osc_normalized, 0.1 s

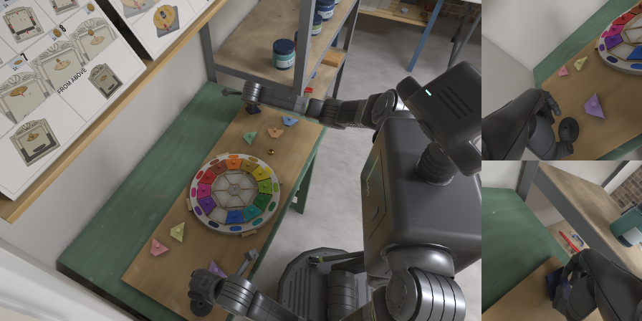R 438 -576 19, 0 0 -100, 0 -100 0, 2, tips 18 34 105, 18 58 107, 6 44 71, -10 41 63, -21 39 57. L 442 188 106, 0 1 -100, -94 34 0, 14, tips 17 -27 106, 17 -68 108, 6 -44 74, -10 -40 66, -21 -39 59. Base. Camera 268 398 1051, 14 -56 -82, -98 -16 -6

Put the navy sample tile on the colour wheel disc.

[0.000, 0.017, 0.057, 0.001, 0.001, 0.028, 1.00, 0.000, 0.000, 0.000, 0.000, 0.000, 0.000, 0.000, 0.000, 0.000, 0.000, 0.000, -0.009, -0.002, 0.001, -0.006, 0.000, 0.000, 0.000, 0.000, 0.000, 0.000, 0.70, 0.000, 0.000, 0.000, 0.000, 0.000, 0.000, 0.000, 0.000, 0.000, 0.000, 0.000, 0.000, 0.000, 0.000, 0.000, 0.000, 0.000, 0.000]
